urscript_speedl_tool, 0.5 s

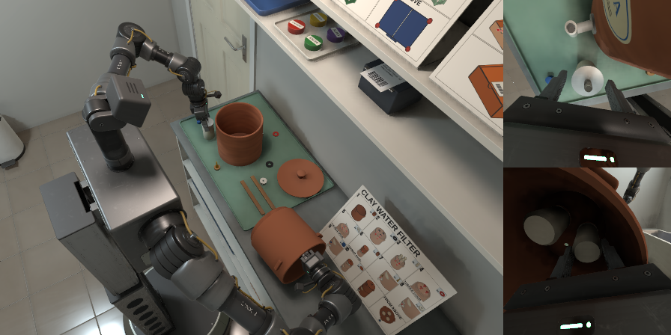R 151 1166 518, -58 8 81, -20 -98 -4, 51. L -188 1211 1119, 17 99 1, 6 0 -100, 72. Base. Camera 1317, 1 81 58, 100 -1 0

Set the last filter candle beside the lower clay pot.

speedl(in_tool([0.000, 0.000, 0.000, 0.00, 0.00, 0.00]), a=5) # right
rq_move(160) # right
speedl(in_tool([0.001, -0.001, 0.023, 0.00, 0.00, 0.00]), a=5) # left
rq_move(181) # left
set_base([0.000, 0.000, 0.000])
